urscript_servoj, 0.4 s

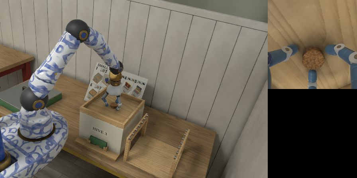R joints 20 28 6 110 -1 37 38, 499 -114 943, 9 1 -100, 61 -79 4, 59, tips 0 -39 146, 31 18 146, -33 19 146. Torso joints 573. Base. Camera -468 -742 1714, 77 41 -49, 53 -84 14
servoj([0.3540, 0.4971, 0.1002, 1.9241, -0.0229, 0.6415, 0.6584])
rq_move(149)
set_thumb([0.000, -0.039, 0.146])
set_index([0.031, 0.018, 0.146])
set_middle([-0.033, 0.019, 0.146])
set_torso([0.573])
set_base([0.000, 0.000, 0.0000])

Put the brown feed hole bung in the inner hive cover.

servoj([0.3546, 0.4930, 0.1006, 1.9262, -0.0217, 0.6420, 0.6575])
rq_move(210)
set_thumb([0.000, -0.029, 0.144])
set_index([0.021, 0.012, 0.143])
set_middle([-0.022, 0.013, 0.143])
